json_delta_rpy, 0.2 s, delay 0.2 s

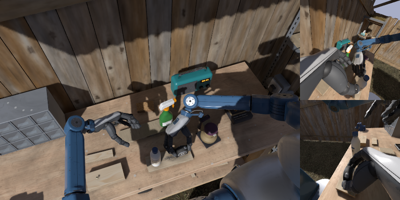R 497 106 949, -64 -1 -77, -2 100 0, 63, tips 22 24 177, 30 106 178, 6 110 178, -18 102 173, -39 105 155. L 585 344 1134, -55 -57 -61, -72 69 1, 88, tips 21 -11 177, 30 -121 179, 5 -121 178, -18 -122 173, -39 -125 155. Camera 28 376 2219, 55 -14 -83, -31 -95 -5

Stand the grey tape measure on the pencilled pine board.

{"right": {"position": {"x": -0.2, "y": 0.1, "z": -5.3}, "grip": 0.35}, "left": {"position": {"x": 0.0, "y": 0.1, "z": 0.0}}}
